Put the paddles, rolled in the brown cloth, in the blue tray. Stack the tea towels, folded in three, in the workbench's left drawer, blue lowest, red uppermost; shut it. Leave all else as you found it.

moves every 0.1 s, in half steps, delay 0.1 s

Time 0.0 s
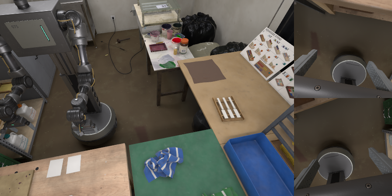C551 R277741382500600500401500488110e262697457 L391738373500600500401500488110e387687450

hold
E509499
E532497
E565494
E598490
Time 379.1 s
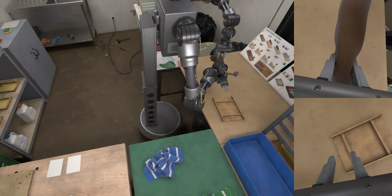C551 R640719446548588493485500401034e565689396 L642703511496598480402500518031e631608579

B500500485
B500500485
B500500487
B500500489
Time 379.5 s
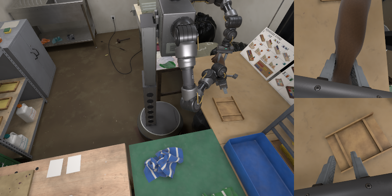C551 R637719441547588491480500402034e559689394 L642703506495598480403500523031e634608574

B500500491
B500500492
B500500495
hold
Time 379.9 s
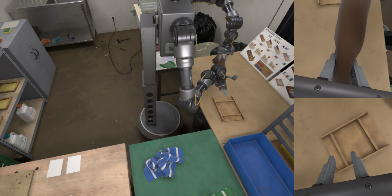C551 R635719438547588489478500403034e556689393 L642703503495598481403500525031e636608571

B500500499
B500500497
B500500495
B500500492
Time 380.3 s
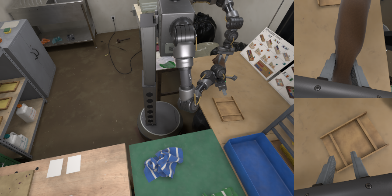C551 R635719437547588489477500403034e555689393 L642703502495598480404500526031e637608570

B500500490
B500500488
B500500486
B500500485
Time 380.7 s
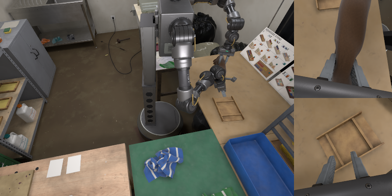C551 R632719433547588487473500404034e551689392 L642703498494598481405500530031e639608566

B500500484
B500500484
B500500483
B500500483
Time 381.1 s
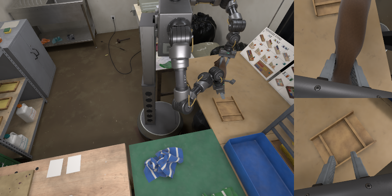C551 R629719429546588485469500405034e547689391 L642703493493598481406500534031e642608562

B500500484
B500500485
B500500486
B500500487
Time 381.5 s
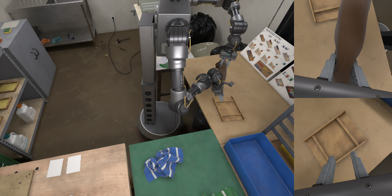C551 R625719424545588483465500406034e541689390 L641703487492598481408500538031e644608556

B500500489
B500500492
B500500494
B500500496
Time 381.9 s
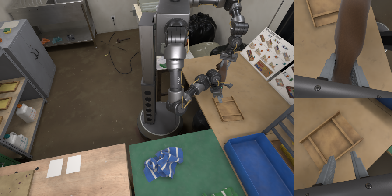C551 R623719421545588482462500408034e538689390 L640703484492598482409500541031e646608552

hold
B500500498
B500500497
B500500494
